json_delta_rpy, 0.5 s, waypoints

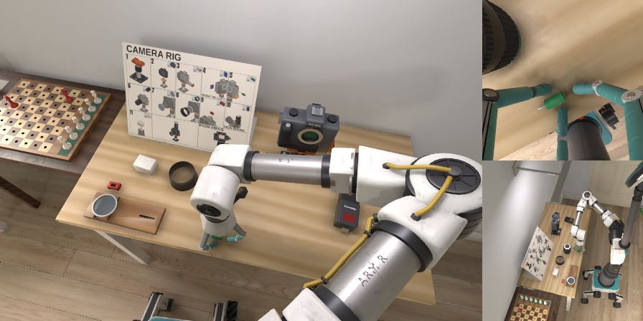R 356 -140 12, 0 0 -100, -92 -39 0, 34, tips 0 -24 200, 20 12 199, -20 12 199. Base. Camera 146 -201 767, 53 4 -85, 11 -99 2

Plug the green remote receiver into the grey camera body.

{"arm": {"position": {"x": -0.1, "y": 0.1, "z": -1.6}, "rotation": {"roll": -0.1, "pitch": 0.1, "yaw": 0.0}, "grip": 0.10, "thumb": {"thumb_x": 0.0, "thumb_y": 8.8, "thumb_z": 0.0}, "index": {"index_x": -7.5, "index_y": -3.8, "index_z": 0.0}, "middle": {"middle_x": 7.2, "middle_y": -3.6, "middle_z": -0.1}}, "base": {"forward": -0.1, "left": 0.0, "turn_left": 0.0}}
